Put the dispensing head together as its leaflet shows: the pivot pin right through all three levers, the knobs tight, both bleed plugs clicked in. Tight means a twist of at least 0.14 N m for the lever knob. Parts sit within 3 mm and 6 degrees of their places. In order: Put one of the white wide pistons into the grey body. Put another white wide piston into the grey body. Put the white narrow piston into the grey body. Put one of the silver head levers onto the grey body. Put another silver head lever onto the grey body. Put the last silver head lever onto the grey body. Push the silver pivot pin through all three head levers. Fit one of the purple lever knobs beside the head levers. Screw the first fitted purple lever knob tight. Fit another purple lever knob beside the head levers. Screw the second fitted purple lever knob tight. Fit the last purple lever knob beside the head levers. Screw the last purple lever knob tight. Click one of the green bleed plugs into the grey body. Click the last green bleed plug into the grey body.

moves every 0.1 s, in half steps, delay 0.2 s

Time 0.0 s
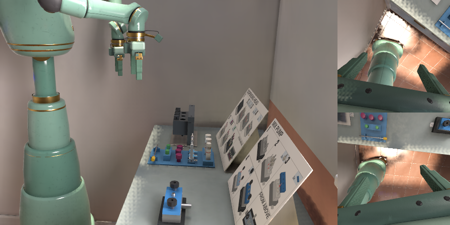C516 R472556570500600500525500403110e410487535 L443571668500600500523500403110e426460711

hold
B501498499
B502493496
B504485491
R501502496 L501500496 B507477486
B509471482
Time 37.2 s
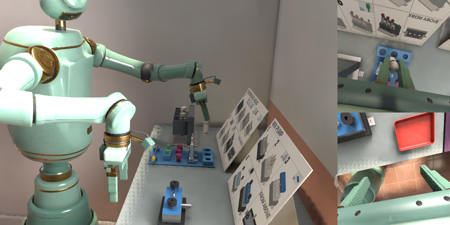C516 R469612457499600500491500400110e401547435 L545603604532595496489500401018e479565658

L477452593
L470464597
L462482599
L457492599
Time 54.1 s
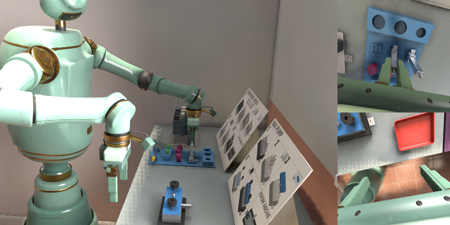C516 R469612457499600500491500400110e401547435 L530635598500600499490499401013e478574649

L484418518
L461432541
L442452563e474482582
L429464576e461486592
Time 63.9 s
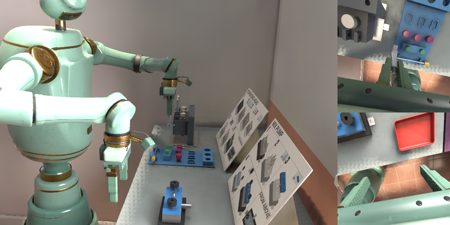C516 R469612457499600500491500400110e401547435 L503607627501600500490500401013e462559687

L492494600
L516498576
L534500546
L537502517
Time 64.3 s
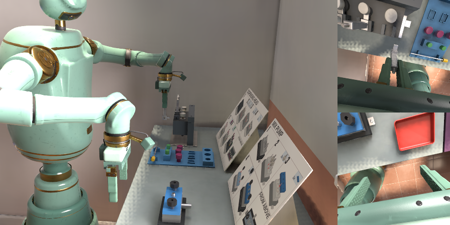C516 R469612457499600500491500400110e401547435 L501606647499600500490500401013e450555698

L531500503
hold
L503498500
L500500500
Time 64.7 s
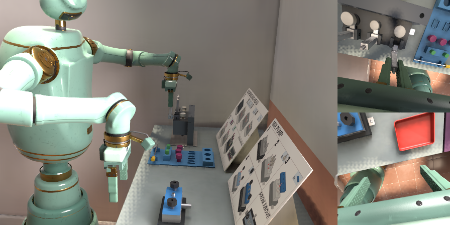C516 R469612457499600500491500400110e401547435 L508606649499600500490500401013e453555696

hold
hold
L501498501501500499500
L503498500
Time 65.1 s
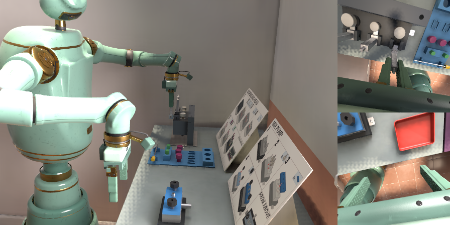C516 R469612457499600500491500400110e401547435 L508607649500600500490500401013e453555696

L504500499
L506500500
L506498500
L507498499
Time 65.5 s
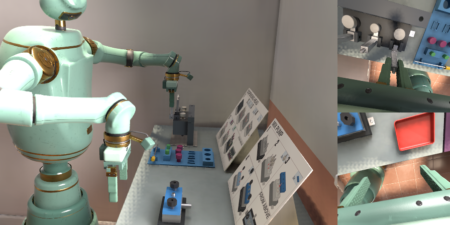C516 R469612457499600500491500400110e401547435 L509607649500600501490501401013e454556695

L500498500
hold
hold
hold
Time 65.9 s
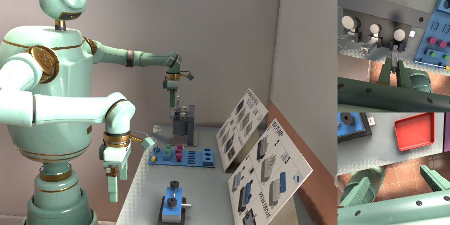C516 R469612457499600500491500400110e401547435 L509607649500600501490501401013e454556695

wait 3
L499500499
L496500499500500497500
L499498499
L501498499
L506498500
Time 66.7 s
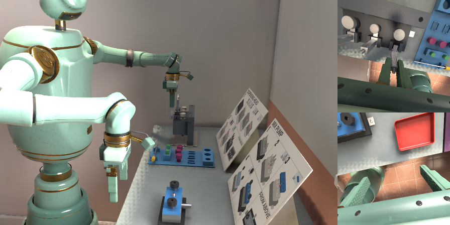C516 R469612457499600500491500400110e401547435 L509607649501600501490501401013e453556696

L506500500
L507500499
L510498499
L511498500
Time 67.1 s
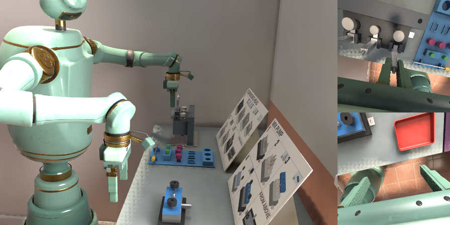C516 R469612457499600500491500400110e401547435 L510607649501600501490501401013e454556695

L510500499
L510500499
L510498499
L510498499
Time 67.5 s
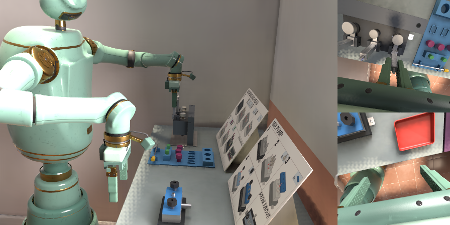C516 R469612457499600500491500400110e401547435 L512607649501600501490501401013e456556694

L510498499
L506500500
L503502500
L500502500
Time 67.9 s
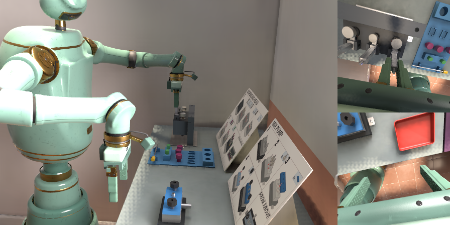C516 R469612457499600500491500400110e401547435 L515607648501600501490501401013e457557692

hold
hold
L499500501499500501515
hold
